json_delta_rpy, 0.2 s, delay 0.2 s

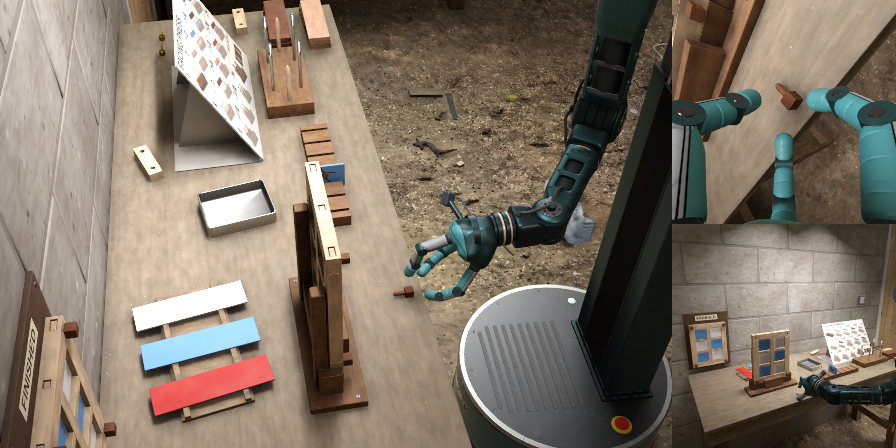R 432 205 843, 74 6 -67, -67 -4 -74, 46, tips 0 -31 152, 27 16 152, -27 15 152. Base. Camera 662 1165 1926, -6 -72 -70, -100 9 -2

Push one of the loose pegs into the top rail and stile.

{"arm": {"position": {"x": 8.2, "y": 0.9, "z": -7.6}, "rotation": {"roll": 0.0, "pitch": 0.0, "yaw": 0.5}, "grip": 0.21, "thumb": {"thumb_x": 0.0, "thumb_y": 3.0, "thumb_z": 0.0}, "index": {"index_x": -2.9, "index_y": -1.7, "index_z": -0.5}, "middle": {"middle_x": 2.9, "middle_y": -1.7, "middle_z": -0.5}}}
